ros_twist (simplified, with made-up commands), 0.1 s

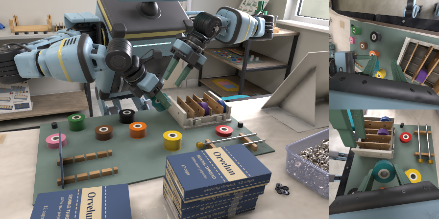R 479 -121 108, 1 62 -79, 99 13 11, 55. L 425 -47 155, -10 -54 -84, 13 83 -55, 41. Base. Camera 1150 -496 454, -78 45 -44, 49 87 2

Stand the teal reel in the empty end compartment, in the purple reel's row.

right_twist: {linear: {x: -0.083, y: -0.062, z: 0.034}, angular: {x: 0.48, y: 0.22, z: -0.54}}
right_gripper: {position: 0.049}
left_twist: {linear: {x: 0.037, y: -0.190, z: 0.033}, angular: {x: -0.21, y: 0.02, z: 0.04}}
left_gripper: {position: 0.041}
cmd_vel: {linear: {x: 0.000, y: 0.000}, angular: {z: 0.00}}
